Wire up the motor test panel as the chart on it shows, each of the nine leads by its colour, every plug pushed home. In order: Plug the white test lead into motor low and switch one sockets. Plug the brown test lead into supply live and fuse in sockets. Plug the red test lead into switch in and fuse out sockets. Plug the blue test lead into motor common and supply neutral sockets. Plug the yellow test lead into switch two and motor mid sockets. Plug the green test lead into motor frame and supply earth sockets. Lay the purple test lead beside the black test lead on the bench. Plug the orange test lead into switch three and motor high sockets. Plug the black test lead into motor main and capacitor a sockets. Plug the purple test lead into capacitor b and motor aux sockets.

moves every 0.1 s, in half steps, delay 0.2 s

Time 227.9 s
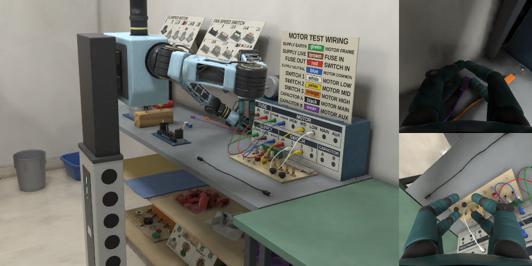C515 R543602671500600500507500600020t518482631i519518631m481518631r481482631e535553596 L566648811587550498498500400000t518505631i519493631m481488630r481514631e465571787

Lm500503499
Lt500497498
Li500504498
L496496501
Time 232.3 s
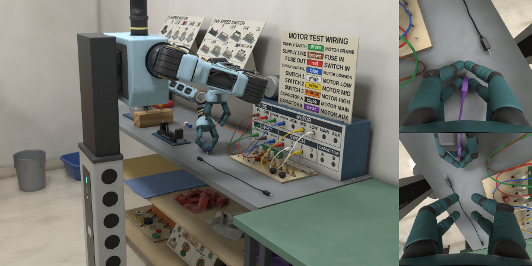C515 R518614711500600500599500515020t518482631i519518631m481518631r481482631e542566639 L510647732509579439401500486000t518504630i519491630m481488630r481513630e440578796

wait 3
Lt500501499i500502499m500502499r500497499
Lt500507500i500496500m500499500r500501500
Lt500513501i500490501m500496501r500504501
Lt500513501i500489501m500495501r500505501
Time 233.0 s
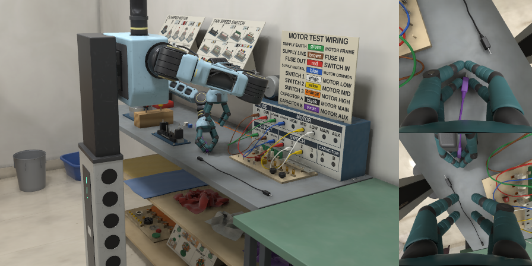C515 R518614711500600500599500515020t518482631i519518631m481518631r481482631e542566639 L510648732509579439401500486000t518505630i519491630m481487630r481513630e441578796

Li500493501
Lt500503500
Lr500501500
hold
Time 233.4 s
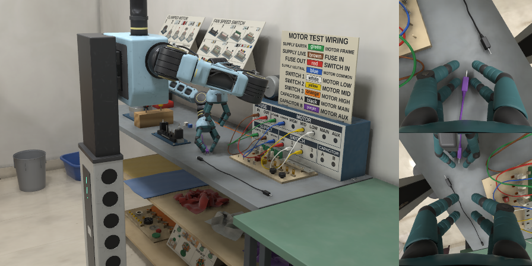C515 R518614711500600500599500515020t518482631i519518631m481518631r481482631e542566639 L510648732509579439401500486021t518519631i519481631m481483631r481518631e440578796

L500492500
L499480503t500499500i500501500
L497466516504500501500
L492454537511500500500
L488448568522502501500
L483450600531502504500
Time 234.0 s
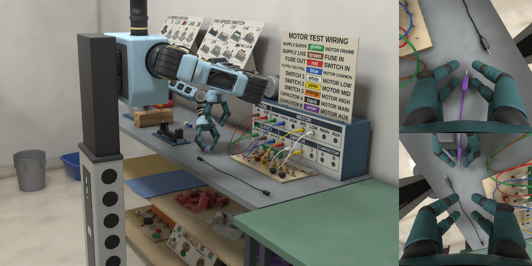C515 R518614711500600500599500515020t518482631i519518631m481518631r481482631e542566639 L510645733509579439401500486020t518518631i519482631m481482631r481518631e440576797

L480452622538502505500
L479454635543502506500
R496502506 L477456642544504505500
R492506518 L478456644545504507500
